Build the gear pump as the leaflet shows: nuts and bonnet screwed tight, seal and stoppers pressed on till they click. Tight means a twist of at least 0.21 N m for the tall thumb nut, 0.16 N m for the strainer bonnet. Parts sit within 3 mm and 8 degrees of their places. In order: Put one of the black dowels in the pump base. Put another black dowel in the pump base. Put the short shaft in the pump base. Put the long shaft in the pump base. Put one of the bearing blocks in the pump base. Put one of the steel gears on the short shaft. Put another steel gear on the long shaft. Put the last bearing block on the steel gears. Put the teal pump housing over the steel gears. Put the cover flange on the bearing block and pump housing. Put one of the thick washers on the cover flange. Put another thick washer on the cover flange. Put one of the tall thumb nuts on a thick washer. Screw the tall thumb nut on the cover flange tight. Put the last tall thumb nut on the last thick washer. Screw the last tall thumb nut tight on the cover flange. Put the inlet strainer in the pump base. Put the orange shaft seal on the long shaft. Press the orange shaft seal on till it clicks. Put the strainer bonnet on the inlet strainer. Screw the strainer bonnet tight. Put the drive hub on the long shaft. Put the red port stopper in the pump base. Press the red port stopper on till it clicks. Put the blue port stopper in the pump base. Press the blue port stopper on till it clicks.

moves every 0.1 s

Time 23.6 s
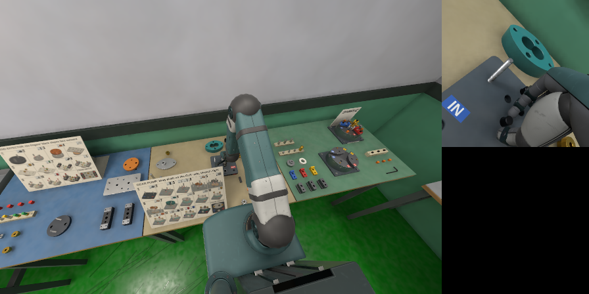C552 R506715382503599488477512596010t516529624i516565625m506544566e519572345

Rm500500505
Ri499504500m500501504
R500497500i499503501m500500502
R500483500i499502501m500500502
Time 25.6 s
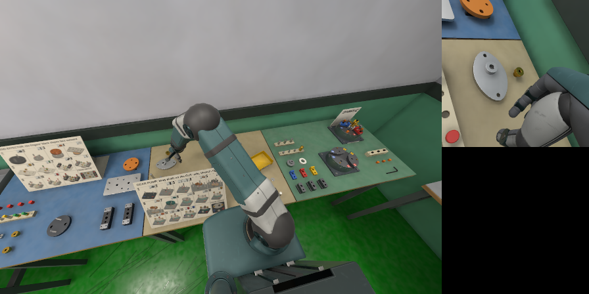C552 R432691373514598486431520570011t515529624i515566626m507544574e487566323

R451507471499490500500
R453509469500490500500
R456512469499491500500
R465516473499493499500
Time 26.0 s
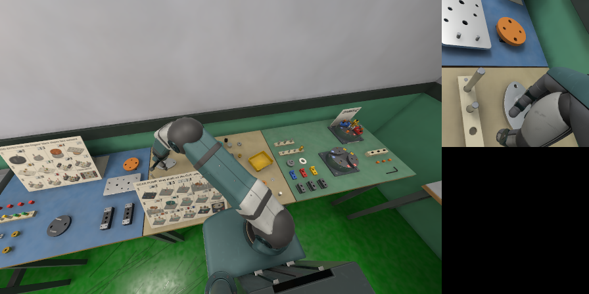C552 R412695361517598487422521559011t515529624i515566626m507544574e476573318

R476517479500494500500
R487511488
hold
hold
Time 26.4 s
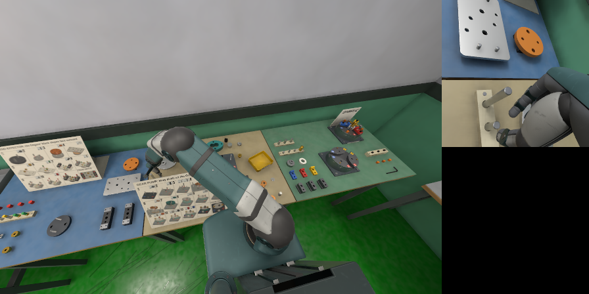C552 R406700356518598488419522555011t515529624i515566626m507544574e472578316

R500500500500500500500
hold
R500502500
R500512499
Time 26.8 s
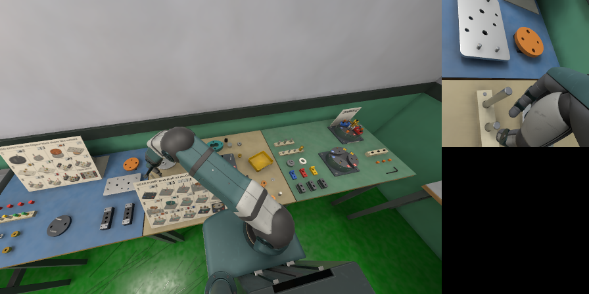C552 R406700355518598488419522554011t515529624i515566626m507544574e472578316

R500523499
R500526499
R500522500
R501512500
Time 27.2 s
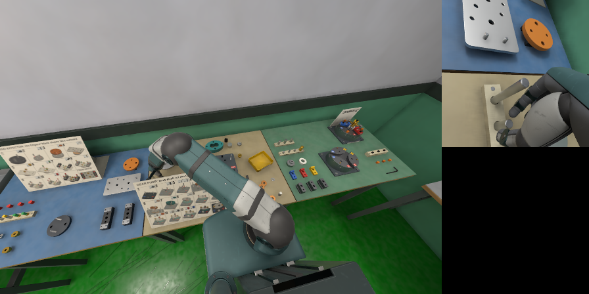C553 R406710355518598488419522554011t515529624i515566626m507544574e470586317

R501504500
hold
R500500500
Rt500504500i501494500
hold
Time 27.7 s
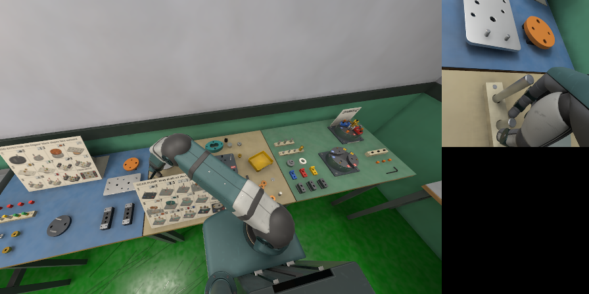C552 R406711355518598488419522554008t515530624i515563626m507544574e469586317

Rt500504500i501494500
Rt500504500i501494500
Ri500494500
Rt499500500i500498499
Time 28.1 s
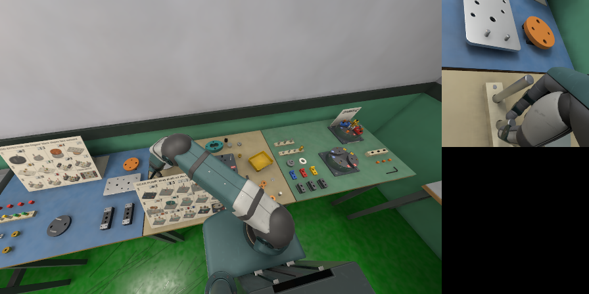C552 R406711355518598488419522554003t515533625i516558626m507544574e469586317

Rt500504499i501494498
Rt501510497i502490496m500500497
Rt501514495i502487495
Rt501513496m500500497
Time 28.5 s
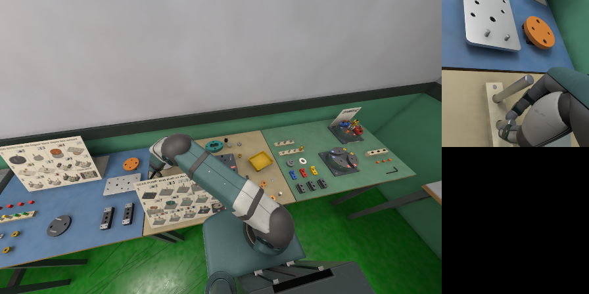C553 R406711355518598488419522554001t515534624i516557625m507544571e469586317

Rt501513496i502487495m500500497
Rm500500497
Rm500500497
R500499500m500500497
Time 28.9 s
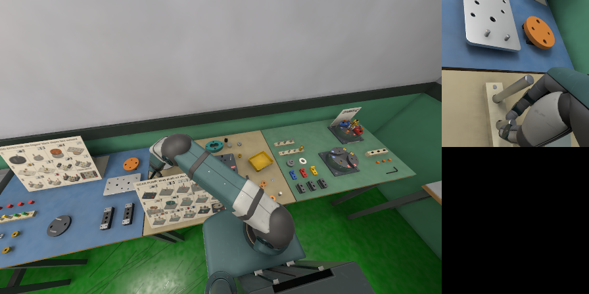C553 R406711355518598488419522554001t515535624i516557625m507544568e469586317

R500495501
R499490501m500500497
R498488501
R499487501t502512496m500500497
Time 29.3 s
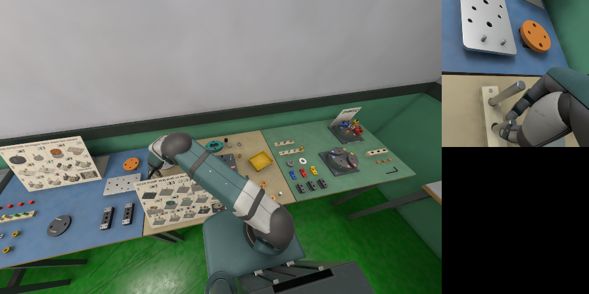C552 R405707356518598488419522554000t515535624i516556625m507544565e470584317

R505480503500501500500
R512471505500502500500
R525466509501504501500
R537466513501506502500
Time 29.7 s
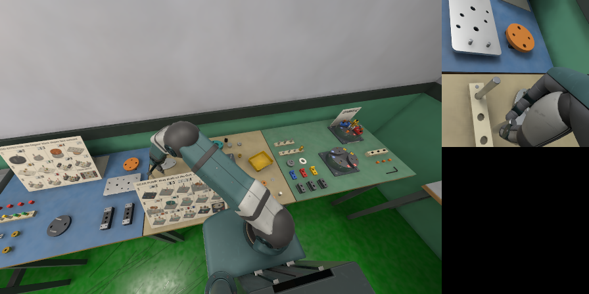C552 R413695359516598488421520558000t515535624i516556625m507544563e475574316

R544470516501507502500
R547475518502508502500
R549479519502509502500
R551482519502509502500
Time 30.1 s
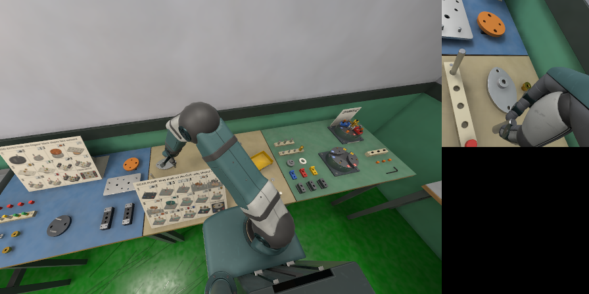C552 R433684366510599490429515569000t515535624i516556625m507544563e488559317

R552485519502510501500
R553488520502510501500
R554491520502511502500
R555494520503512502500
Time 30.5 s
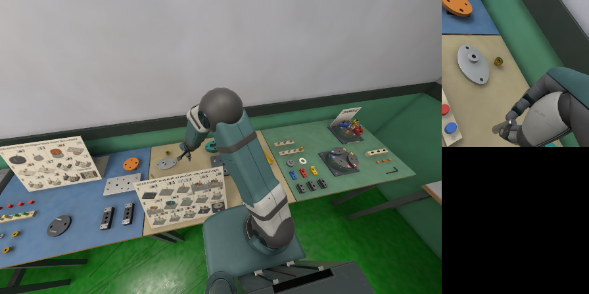C553 R455679374506600492441510580000t515535624i516556625m507544563e500551318

R555497520503512501500
R554500521503512501500
R554506521503512501500
R554511520503512501500
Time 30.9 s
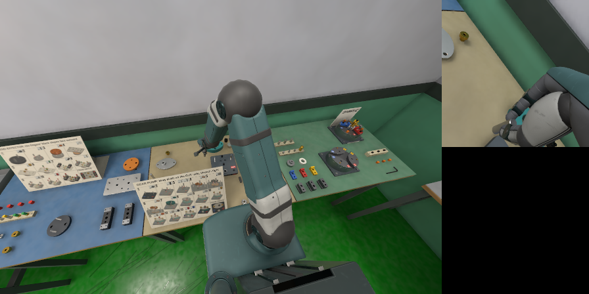C552 R477680382502600495456505590000t515535624i516556625m507544563e510549322

R552517519503512501500
R549525517503511500500
R542534515503509500500t504512496i502488496m500501500
R533541512502507500500
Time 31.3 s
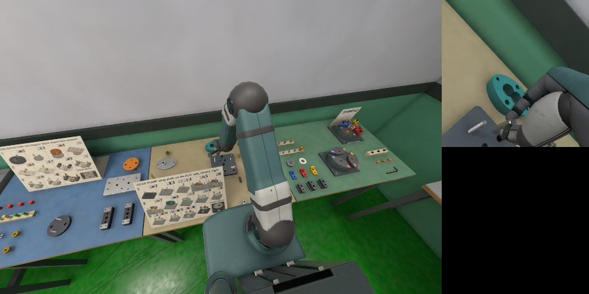C552 R496693389500600499470501595000t516535624i516556625m507545563e517555332

R521542508501505500500
R511536504
R505521502
R503507501501500500500
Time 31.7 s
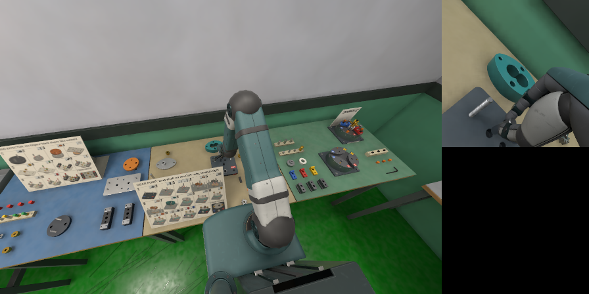C553 R500705390500600500473501596000t517535624i517557626m507545563e518567341

R501500500t501511496
hold
hold
hold
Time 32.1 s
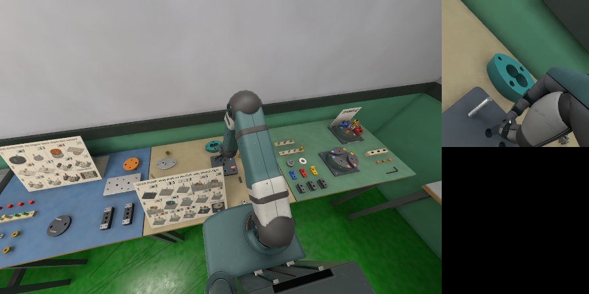C553 R500705390500600500473500596000t517535623i517557626m507545563e518567341

R500503499
R499507499
R499509499
R500508499
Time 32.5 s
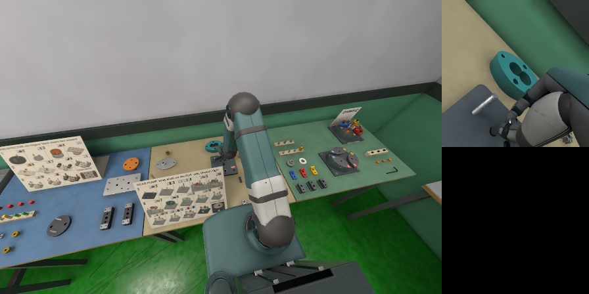C553 R500708390500600500473500596000t517535623i517557626m507545563e517569343

R500509500
R500510500
R500506500
hold
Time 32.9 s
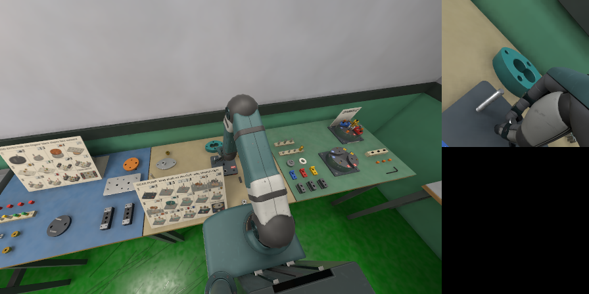C553 R500711390500600500473500596000t517535623i517556626m507545563e517572344

hold
hold
R500501500t500508498i501490497
Rt500503499i500497499
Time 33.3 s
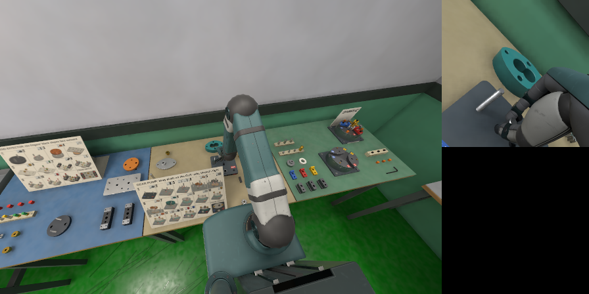C552 R500711390500600500473500596001t517535624i516556626m507545563e517572344

Rt500499500i500501500
Rt500497500i500503500
Rt500495500i500505500
Rt499493500i499509499m500498503
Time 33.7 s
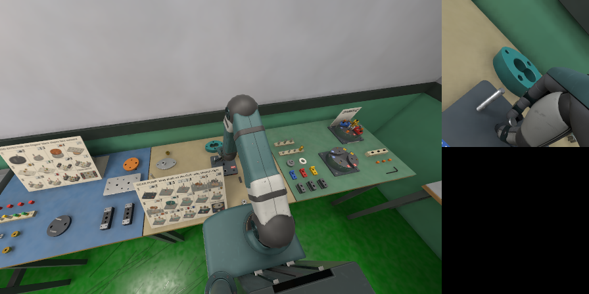C553 R500711390500600500473500596006t516531624i516560626m507545563e517572344

Rt499496501i499507500m500499503
Ri499504500m500499508
hold
Ri500499500m499500504
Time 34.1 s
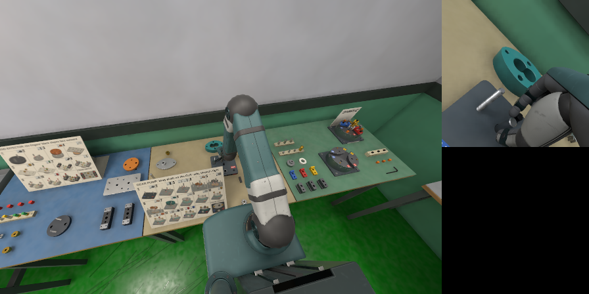C553 R500711390500600500473500596012t516528625i515566625m507543571e517573344

R500498500m499500502
R500490500m500500502
R500481500
R501474500m500500502
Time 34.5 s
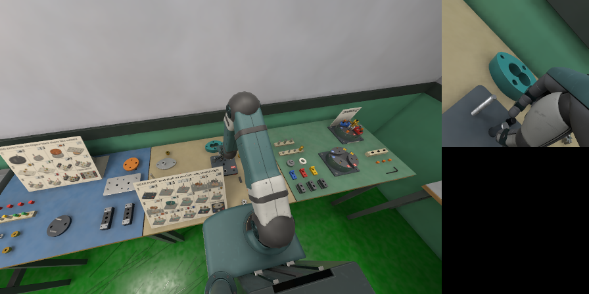C553 R500705390500600500473500596011t516528625i515565625m507543573e517569342

R501473499
R500483500
R499494500
hold
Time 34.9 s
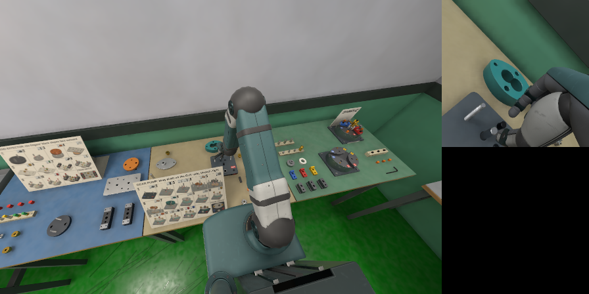C553 R500699390500600500473500596011t516528625i515565625m506543574e518562338

hold
hold
Rt499496501i500506502m500500505
Rt499484502i500519502m499505522
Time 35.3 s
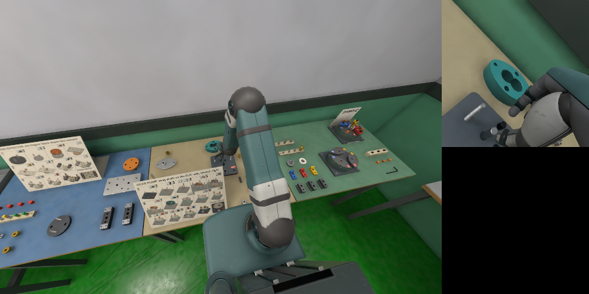C553 R500699390500600500473500596015t515526625i515569627m506543577e518562338

Rt499470500i501530500m498527543
Rt500466497i504531497m496552544
Rt501474496i506522496m499552527
Rm500538508
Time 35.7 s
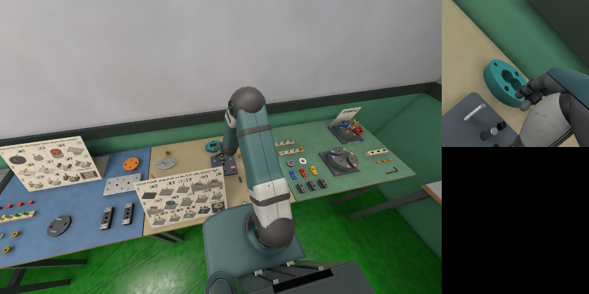C553 R500699390500600500473500596093t515491623i520603624m503594625e518562338

Ri502504499m501519500
hold
hold
hold
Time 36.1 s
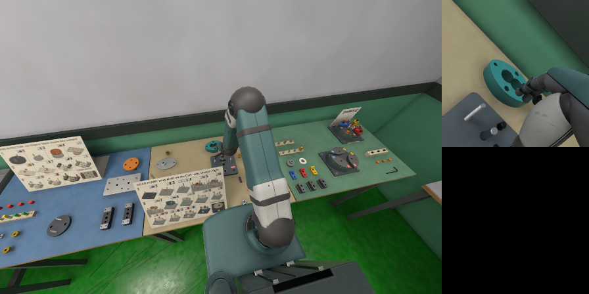C553 R500699390500600500473500596096t516487623i521606624m504606625e518562338

R485497495499497500500t500509502i500494502m500494501
R469494489498495501500t500518501i500484501m500487500
R457492485498493502500t500517501i500485501
R451491483498492502500t499513500i500490500m500489500
